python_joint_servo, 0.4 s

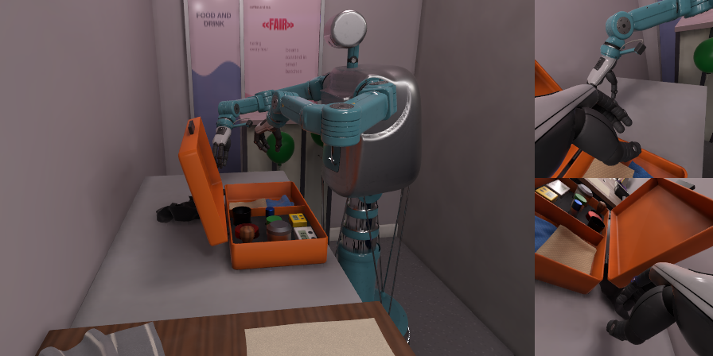R joints 79 35 -79 94 82 -50 -10, 534 -56 926, 4 8 -100, 43 90 9, 27, tips 15 26 124, 21 68 125, 4 68 125. L joints 89 55 -82 134 79 -51 49, 366 65 1012, -27 -32 -91, -77 64 0, 27, tips 15 -26 124, 21 -68 126, 4 -68 125. Torso joints 292. Base. Camera 566 1370 1340, -13 -94 -31, -99 14 0
right.servo_j([1.386, 0.609, -1.372, 1.633, 1.425, -0.871, -0.174])
right.gripper.move(0.027)
right.move_thumb(0.015, 0.026, 0.124)
right.move_index(0.021, 0.068, 0.125)
right.move_middle(0.004, 0.068, 0.125)
left.servo_j([1.561, 0.967, -1.437, 2.340, 1.380, -0.885, 0.859])
left.gripper.move(0.027)
left.move_thumb(0.015, -0.026, 0.124)
left.move_index(0.021, -0.068, 0.126)
left.move_middle(0.004, -0.068, 0.125)
torso.move(0.292)
base.move(0.000, 0.000, 0.000)

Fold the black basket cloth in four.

right.servo_j([1.388, 0.609, -1.372, 1.638, 1.422, -0.873, -0.168])
right.gripper.move(0.028)
right.move_thumb(0.015, 0.025, 0.124)
left.servo_j([1.561, 0.973, -1.436, 2.343, 1.383, -0.884, 0.856])
left.gripper.move(0.026)
base.move(0.023, -0.033, -0.001)
